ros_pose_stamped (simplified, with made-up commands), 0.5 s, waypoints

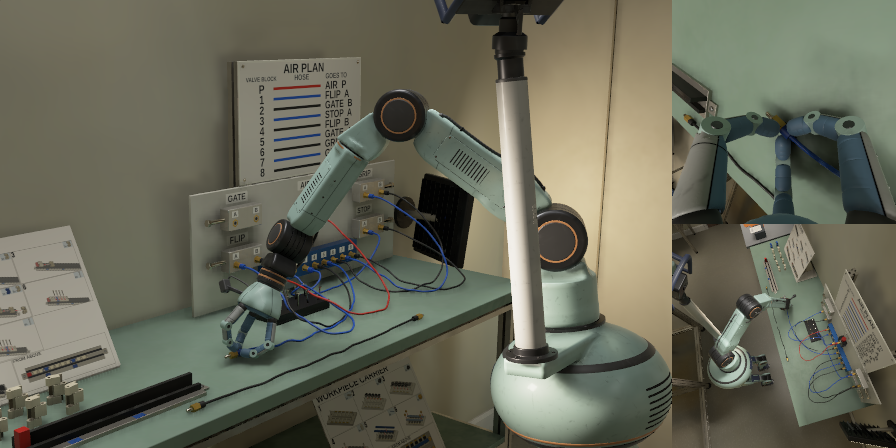R 466 375 16, 9 52 -85, -15 -84 -53, 11, tips 0 -14 131, 12 5 132, -12 5 132. Base. Camera -790 1548 659, 63 -74 -21, -76 -65 1
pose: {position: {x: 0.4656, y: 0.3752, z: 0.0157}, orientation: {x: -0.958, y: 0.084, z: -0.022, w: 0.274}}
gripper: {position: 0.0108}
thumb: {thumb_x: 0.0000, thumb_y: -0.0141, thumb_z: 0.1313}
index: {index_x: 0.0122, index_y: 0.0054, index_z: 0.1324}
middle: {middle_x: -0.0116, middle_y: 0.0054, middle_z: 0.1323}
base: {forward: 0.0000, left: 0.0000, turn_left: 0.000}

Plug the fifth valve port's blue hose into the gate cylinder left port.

pose: {position: {x: 0.4645, y: 0.3676, z: 0.0415}, orientation: {x: -0.958, y: 0.084, z: -0.021, w: 0.275}}
gripper: {position: 0.0000}
thumb: {thumb_x: 0.0000, thumb_y: -0.0110, thumb_z: 0.1294}
index: {index_x: 0.0029, index_y: 0.0019, index_z: 0.1262}
middle: {middle_x: -0.0019, middle_y: 0.0018, middle_z: 0.1263}
base: {forward: -0.0001, left: -0.0001, turn_left: 0.000}
